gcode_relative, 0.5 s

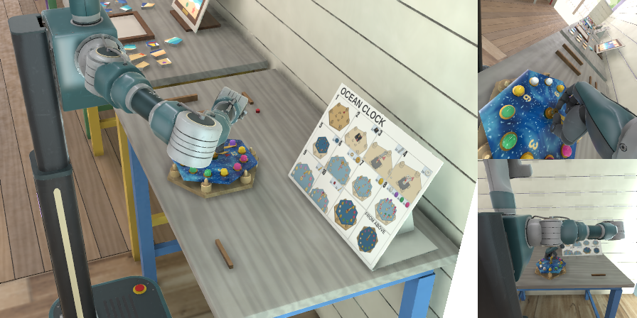R 340 -129 67, 7 0 -100, -6 100 0, 2, tips 16 34 107, 18 57 108, 7 45 63, -10 43 56, -22 41 51. Base. Camera -153 -1587 1049, 30 78 -55, 93 -36 0

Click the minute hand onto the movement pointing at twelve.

G91 G1 X0.0 Y0.0 Z0.0 A0.0 B0.0 C0.0 S0.0
M100 (thumb) 0.4 0.7 -1.1
